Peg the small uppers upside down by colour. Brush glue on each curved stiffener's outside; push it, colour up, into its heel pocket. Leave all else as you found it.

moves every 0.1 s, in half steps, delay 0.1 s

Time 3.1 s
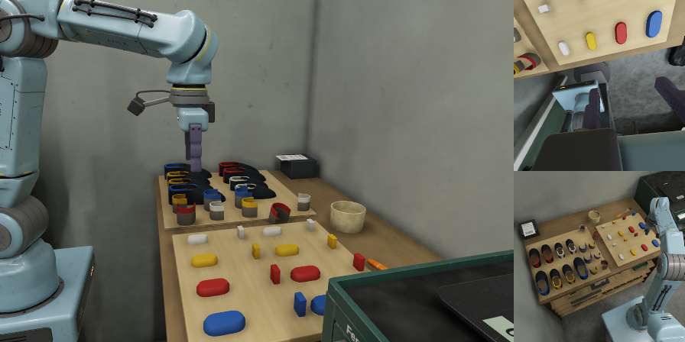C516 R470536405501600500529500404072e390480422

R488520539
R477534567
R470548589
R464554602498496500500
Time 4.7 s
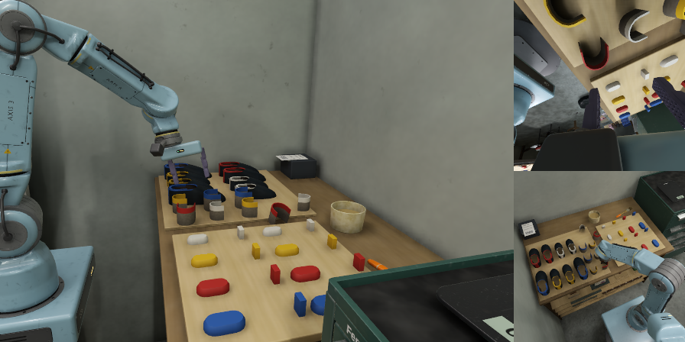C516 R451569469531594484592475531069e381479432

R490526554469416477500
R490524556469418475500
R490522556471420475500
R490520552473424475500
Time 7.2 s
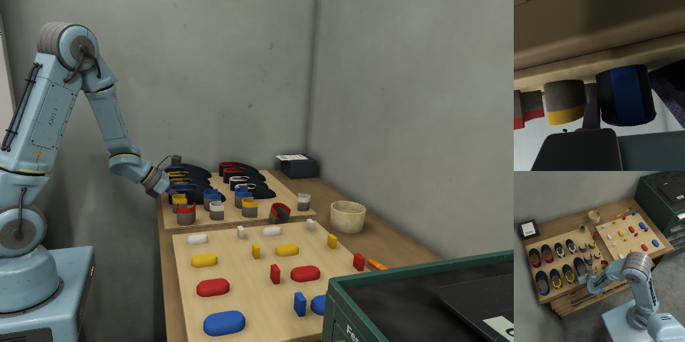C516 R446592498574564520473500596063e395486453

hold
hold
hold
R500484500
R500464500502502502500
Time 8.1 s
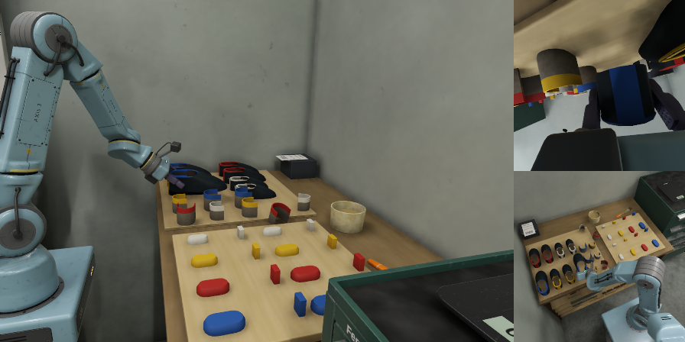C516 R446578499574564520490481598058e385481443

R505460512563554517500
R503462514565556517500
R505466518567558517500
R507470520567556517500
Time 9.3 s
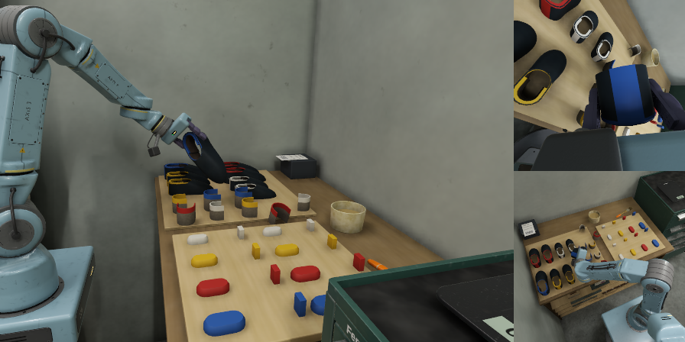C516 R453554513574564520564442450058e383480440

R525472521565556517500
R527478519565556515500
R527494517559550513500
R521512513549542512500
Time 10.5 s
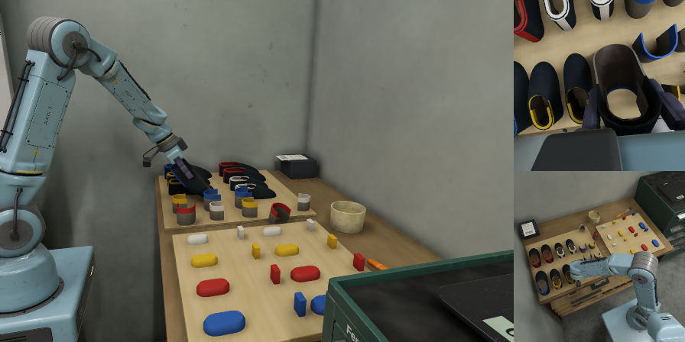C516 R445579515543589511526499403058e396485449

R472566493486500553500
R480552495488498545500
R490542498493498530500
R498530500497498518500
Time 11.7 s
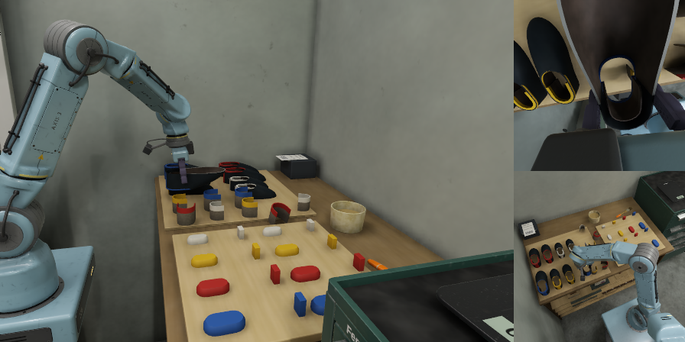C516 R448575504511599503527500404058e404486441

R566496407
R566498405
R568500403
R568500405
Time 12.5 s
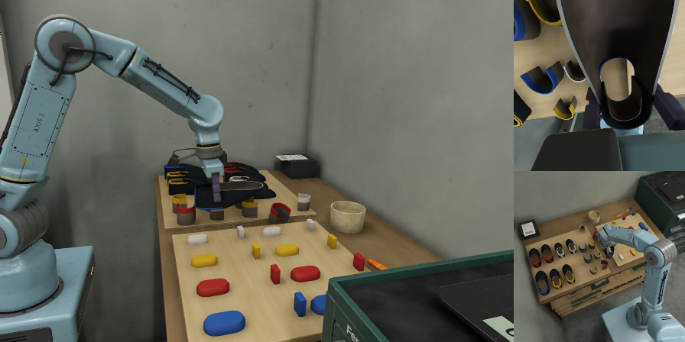C516 R475574464510599503527500404058e407486426

R570500403
R568498405500498500500e534520456
R568498403e538522452
R568500403
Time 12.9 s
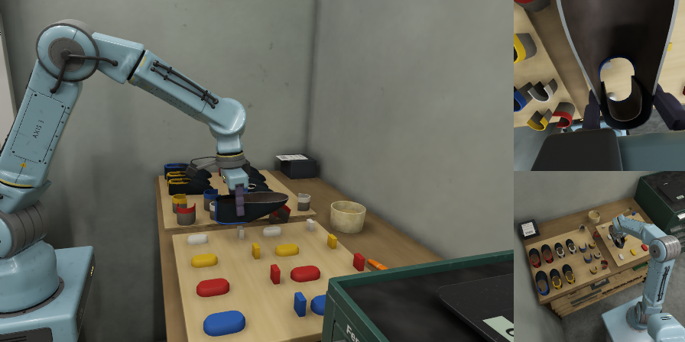C516 R490574443510599503528500404058e414489418

R568500405
R568500405
R568498403
R570498403
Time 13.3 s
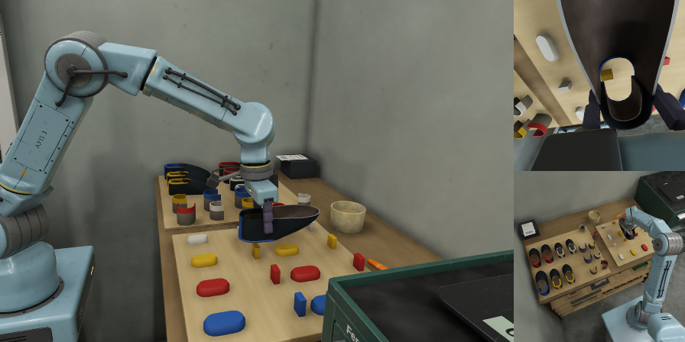C516 R505573421510599503528500404058e423495409

R568500405
R568500405
R568500407
R566502409500498500500
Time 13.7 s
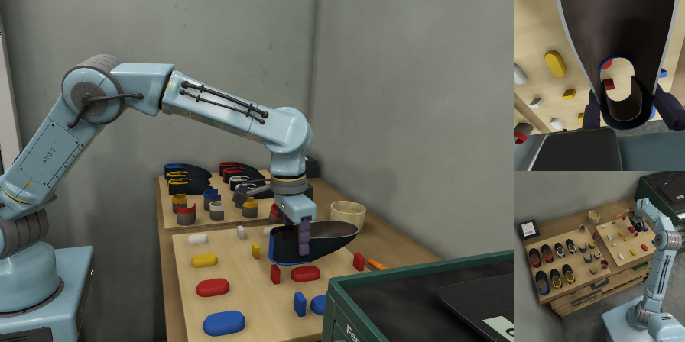C516 R520573400510599503528500404058e433505400

R559506419
R547508434
R532508457
R519508475
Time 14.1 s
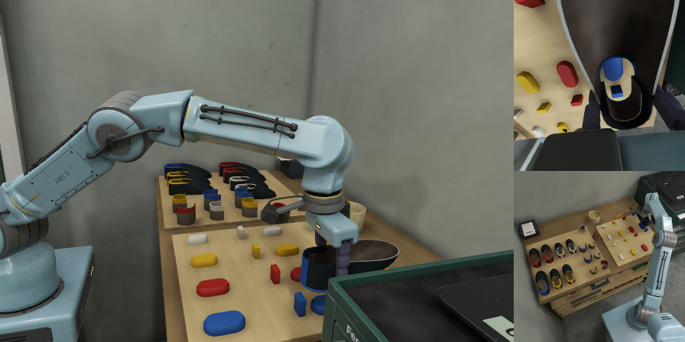C516 R532575383510599503529500404058e446521394

R508506490
hold
R500500500
hold
hold
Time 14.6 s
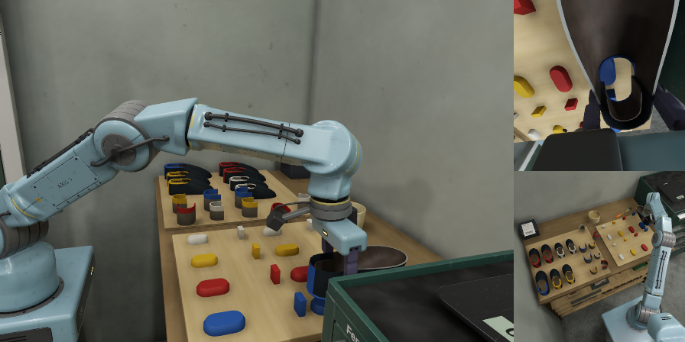C516 R533576381510599503529500404058e448523393

R505502518500500498500
R507508534
R505518528498500498500
R502526508
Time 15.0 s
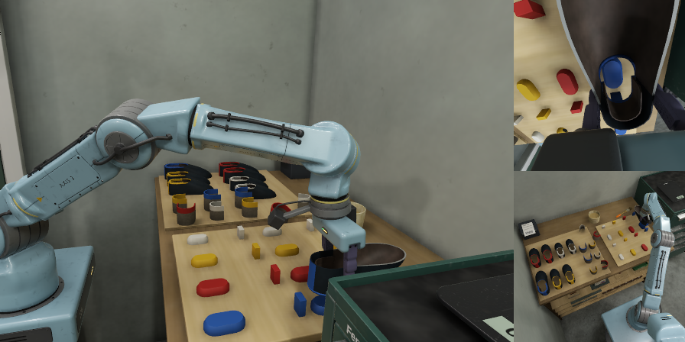C516 R534577386511599502529499404058e448523395

R500532500e499506486
R498534498e499508486
R496532498e500504492
R496530500
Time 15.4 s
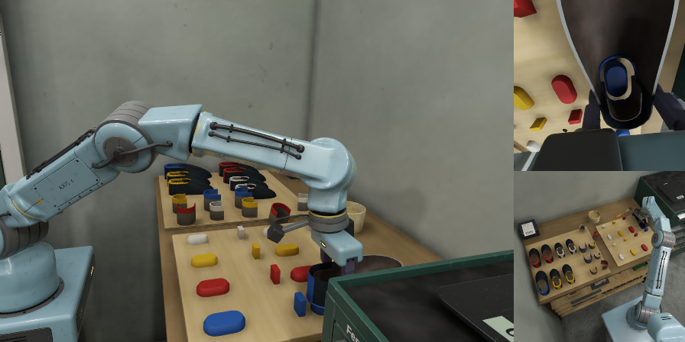C516 R534585386511599502529499404058e448524393

R498524498
R498516500
R500506500
hold
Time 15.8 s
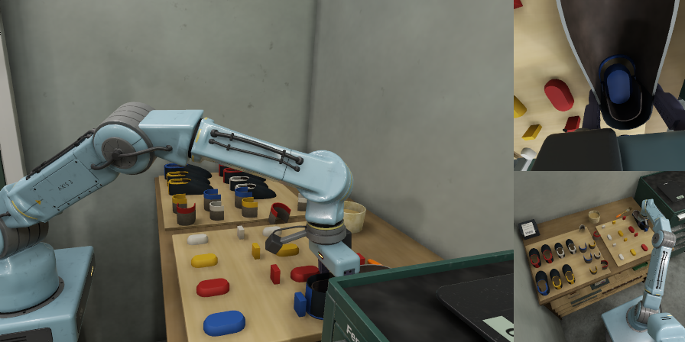C516 R534588386512599502529498404058e448524393

hold
R500502500500500500514
hold
hold
hold
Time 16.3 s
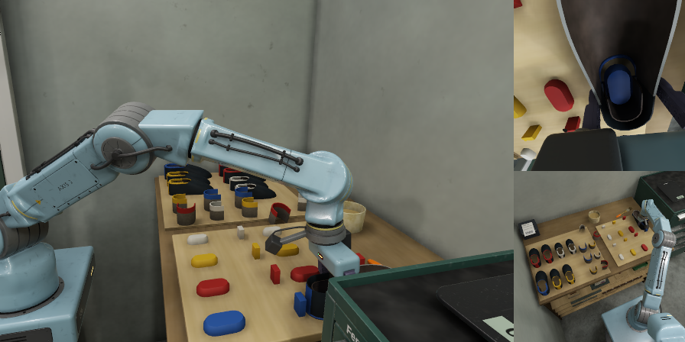C516 R534589386512599502529499404072e448524392

hold
hold
R498478504
R498454506
R498436506
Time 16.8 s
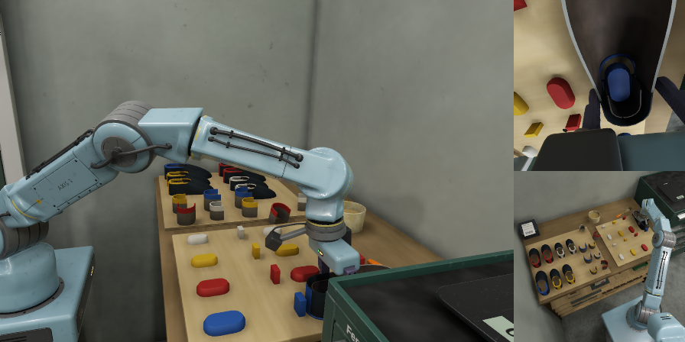C516 R534585386511599502529499404072e447523393

R498438504500500500489
R489460515502500498500
R477488531502500494500
R464502548502500490500
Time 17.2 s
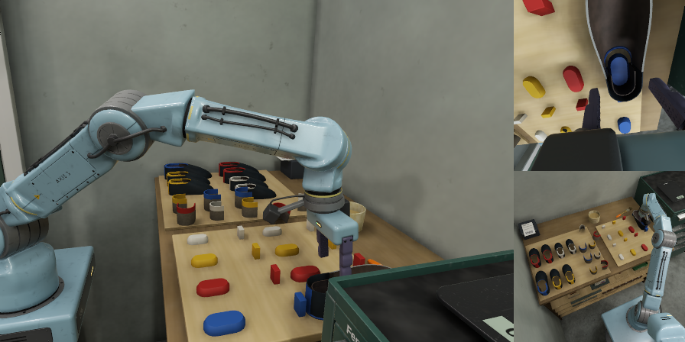C516 R531575390514599503529499404061e443516395

R455504562501500486500
R447504570501502484500
R439502581499502482500
R434500589499502480500
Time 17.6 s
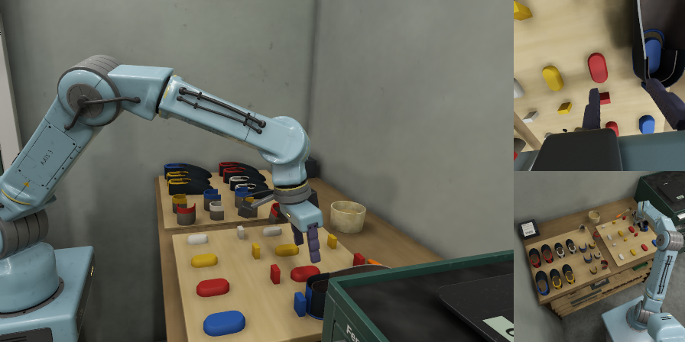C516 R520576406526597503527495404061e429501400

R428500597499500478500e426438543
R426498599497498478500
R424496601491490478500
R426496599485480479500
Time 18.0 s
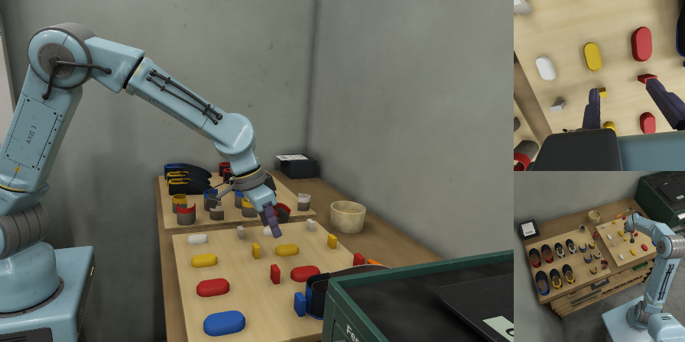C516 R504575428542591501529488405061e413489412

R432498593479470479500
R434498591475462479500
R440498583469454481500
R443498577465450483500
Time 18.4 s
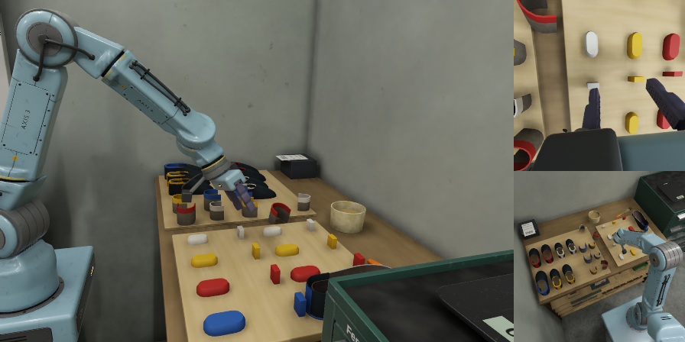C516 R491575445554584498546468417061e402484423

R447500574461448486500
R449502572455444486500
R449502572451438486500
R449502574449434484500
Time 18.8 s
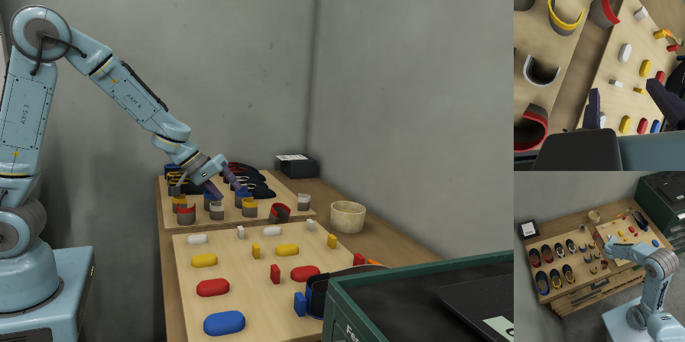C516 R477575464565576498570439464061e392481433

R447502576445432484500
R445504578443432486500
R443506581441432487500
R445510578441434487500
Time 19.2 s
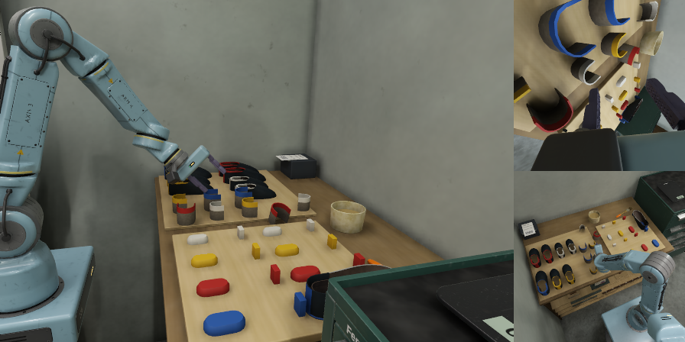C516 R467576479573569502567429521061e390481436

R443510579441434489500
R443510577441434489500
R443510579441434487500
R443512579441434487500
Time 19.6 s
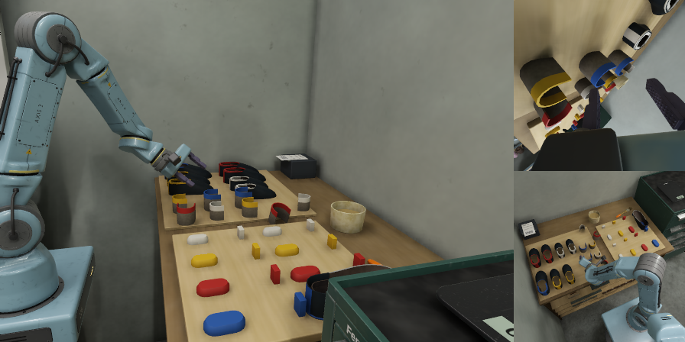C516 R454578496576564511534447577061e390482443

R443510577441434489500
R445510574443438488500
R453508566452446490500
R464506548464458492500
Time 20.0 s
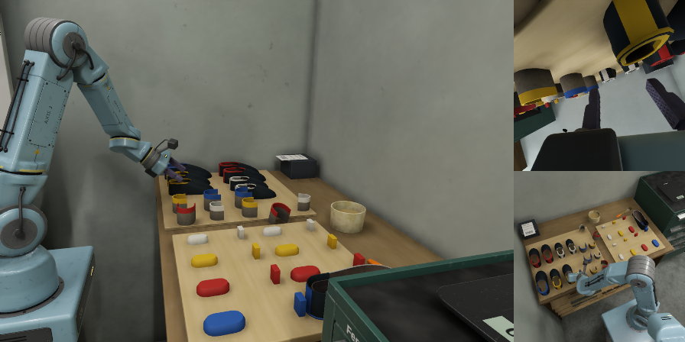C516 R442580513575563520487485598061e390484451

R477504529478474495500
R491502512490488498500
hold
hold
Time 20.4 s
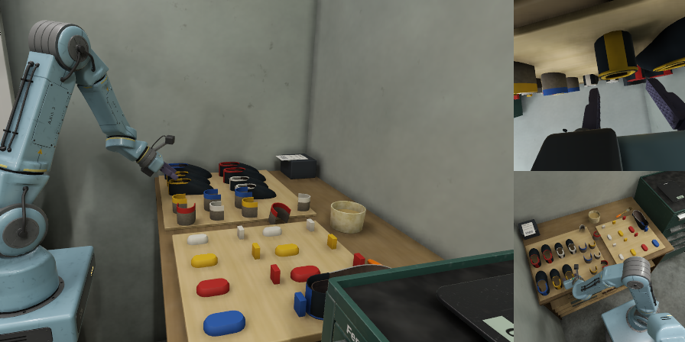C516 R437581518573564523470500595061e389485455

hold
R500500500
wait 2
R508528502
R514554505
R512558509
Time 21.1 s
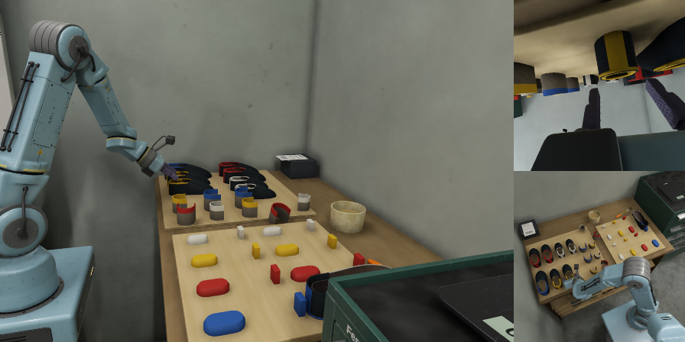C516 R439585519573564523470500596061e393488459

R506542508500498500500e531524531
R502524504e521514515
hold
hold
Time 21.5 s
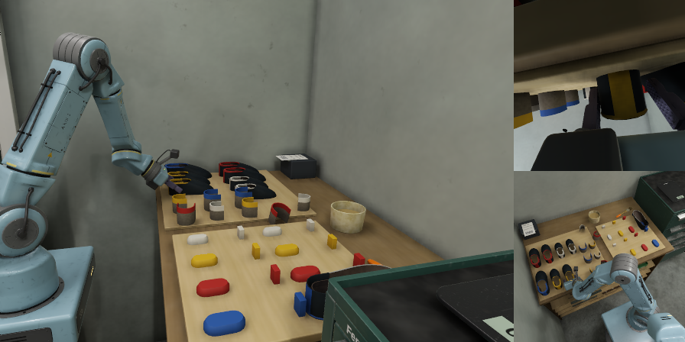C516 R440593520573564523470500595061e397491464

R500500500500500500487
hold
hold
hold
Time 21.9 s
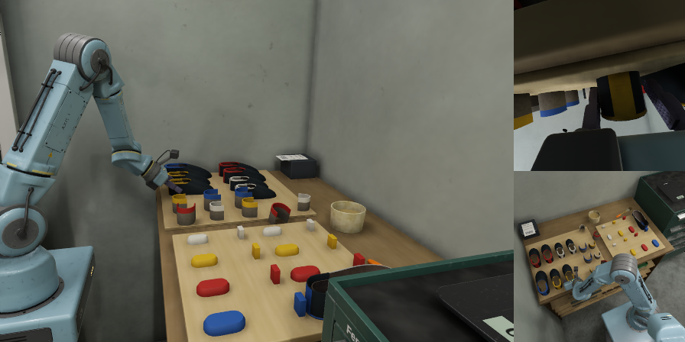C516 R440593520573564523470500595054e397491464

hold
hold
R500484500
R500464500502502500500
R502446498510510504500
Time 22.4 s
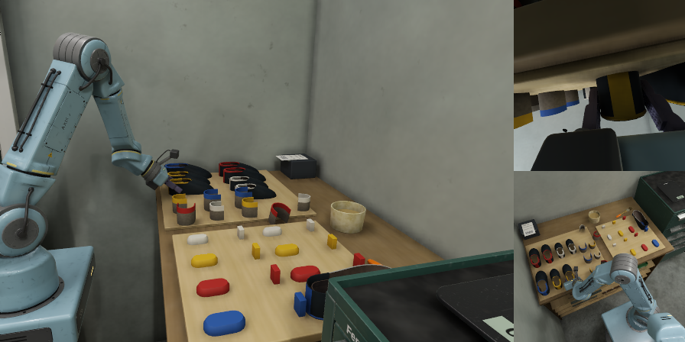C516 R440590520573564523470500595050e395490461

R506440496522520507500
R510442494537534512500
R510452494551544516500
R514460491559552517500
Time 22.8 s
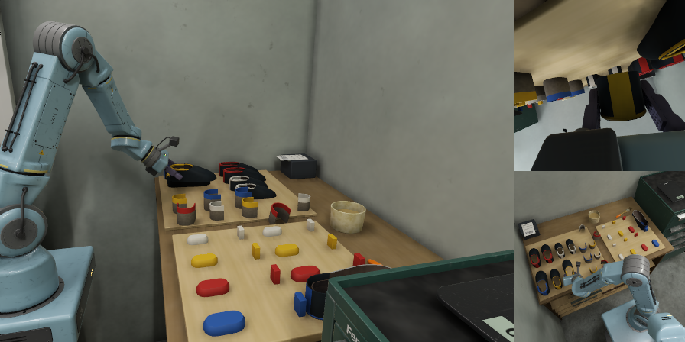C516 R441578519573565523490478597050e390485452

R514466491561556517500
R514470495563556517500
R516472497563556517500
R518474499563556519500
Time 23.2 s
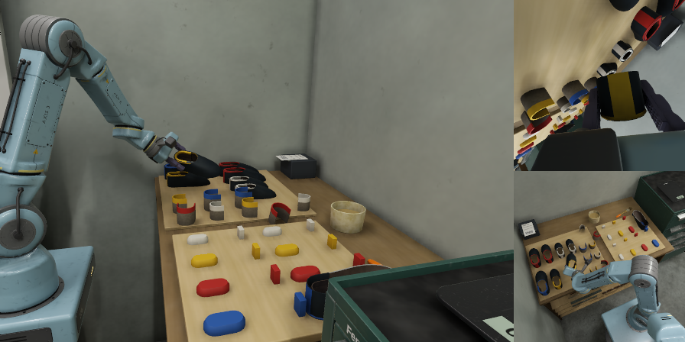C516 R444572518573564522527442577050e389483448

R516478501563556519500
R518476501563554517500
R520474503563554517500
R522470503563556517500
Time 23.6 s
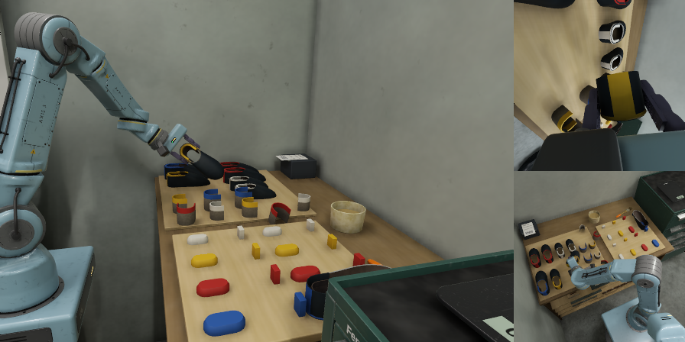C516 R448566518573564522560424524050e388483446

R524470503563556517500
R526470503563556517500
R528472503563556517500
R530474501563556517500
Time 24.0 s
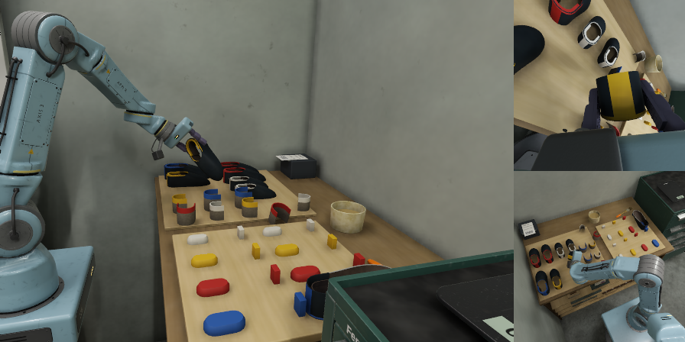C516 R453559518574564521567436461050e388482444

R532478499563556517500
R532486497561554515500
R532496497557550514500
R526518499543538512500
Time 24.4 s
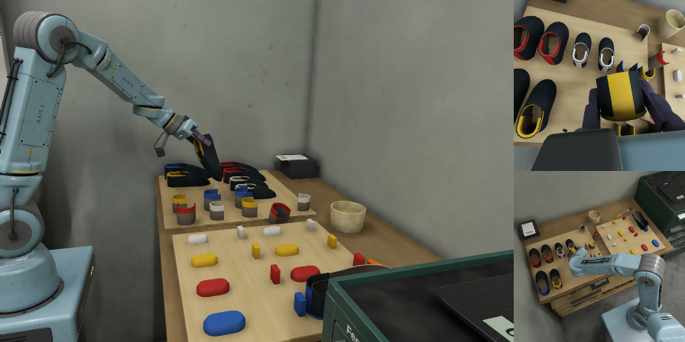C516 R461555518574564520542480411050e390483444

R516544499528526511500
R496564496515514511500
R474574491501504516500
R453574486493500528500
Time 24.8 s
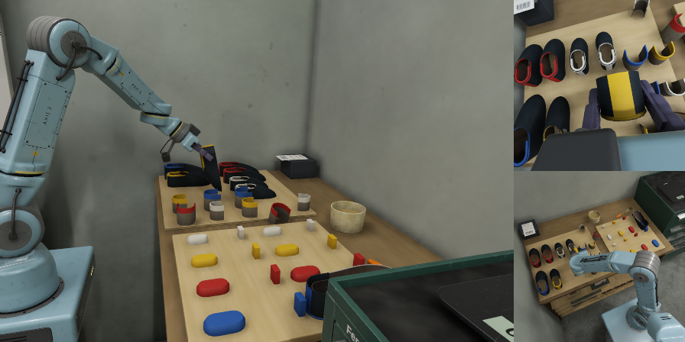C516 R462565517571567519526500404050e395485448

R441568485488500541500e524506497
R445568484486500551497e544512492
R453566486484500557506e560520493
R462556490485500559500e572528495
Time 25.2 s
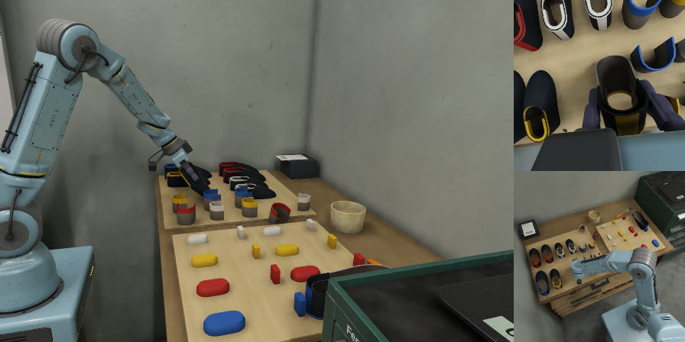C516 R451580514547587512526500403050e403487447

R470550493485500559500e582536498
R478542495488498551500
R486538497490498540500
R496536500495498528500
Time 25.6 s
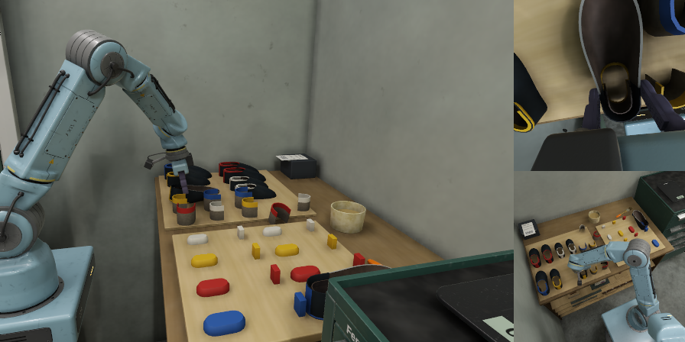C516 R444588512514599503526499403051e415492447

R500526500497500516500
R502508498
R504486496
R508458492
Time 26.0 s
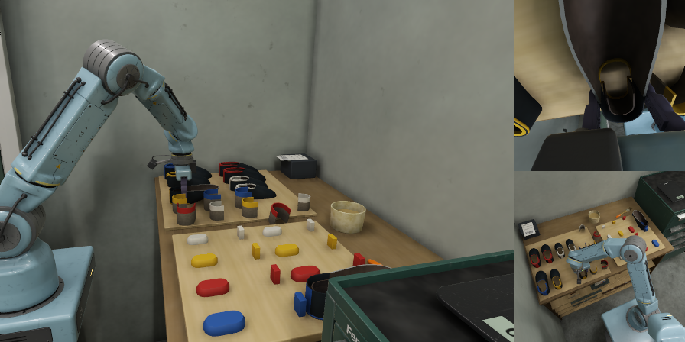C516 R444591512500600500526500403050e421496446

R510434490
R521432477
R534444460
R553466440500498502500e500492456
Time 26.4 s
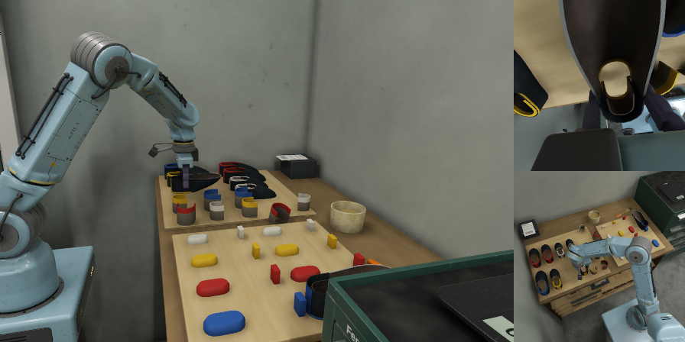C516 R448578508501600500526500403050e415491440

R567484425e512498453
R578496415
R578498413
R580500410
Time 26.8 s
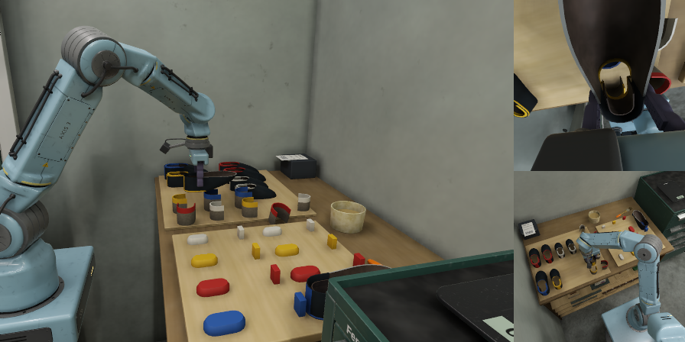C516 R460575494500600500527500404050e417491432

R580500410500498500500
R580500410
R578498411e528518457
R578498413
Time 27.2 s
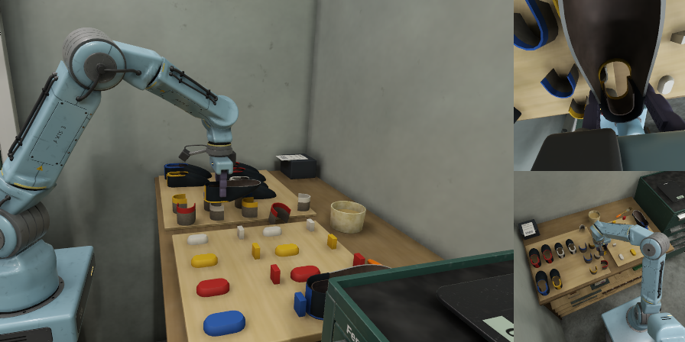C516 R478575474500600500528500404050e421493424

R580500410
R580500412500498500500
R580498410
R580500412
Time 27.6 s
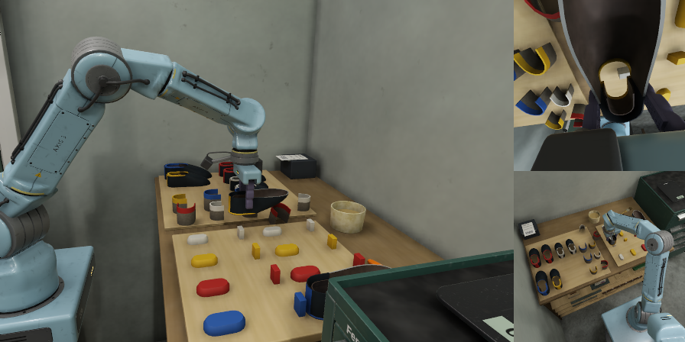C516 R498574451500600500529500404050e430500413

R578500415e543540466
R571504423
R559508433
R540508456
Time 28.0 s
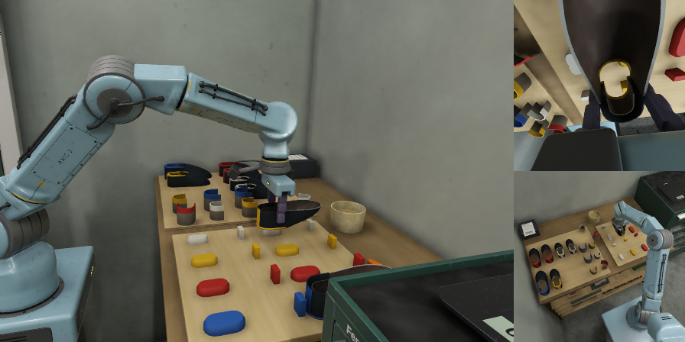C516 R513575435500600500529500404050e437506408

R523508473
R510504490500498500500
hold
hold
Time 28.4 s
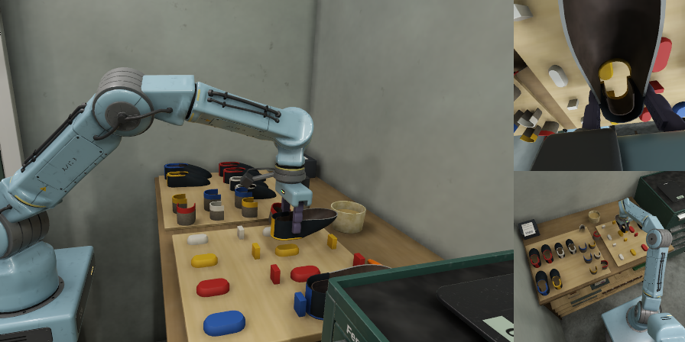C516 R519576428500600500529500404050e441511406

hold
hold
R503504518500502498500
R507512532500504498500
R505522524
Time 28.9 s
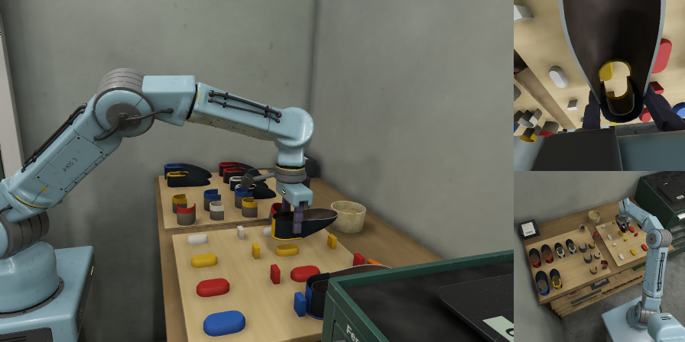C516 R519577431501600500529500404050e442511408

R502528506
R498532500500500498500
R498534500
R496532498
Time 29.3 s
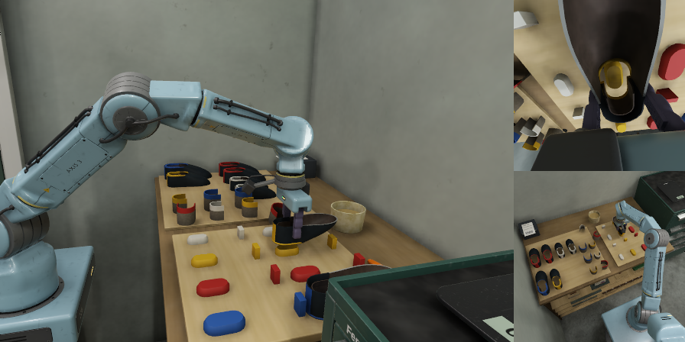C516 R519583433501600500528500404050e443513408

R498530498
R498524500
R498516500
hold
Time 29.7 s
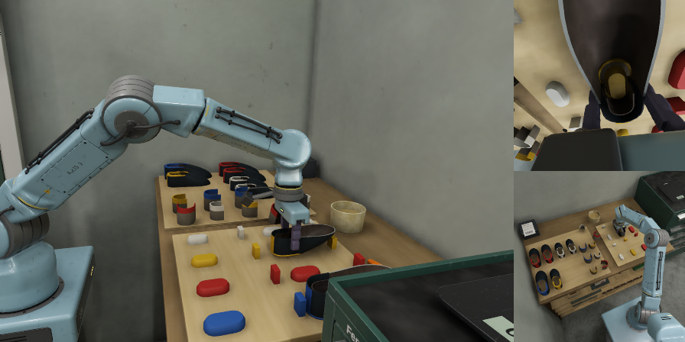C516 R519589432501600500528500404050e444514407

R500502498
hold
hold
R500502500500500500514
hold
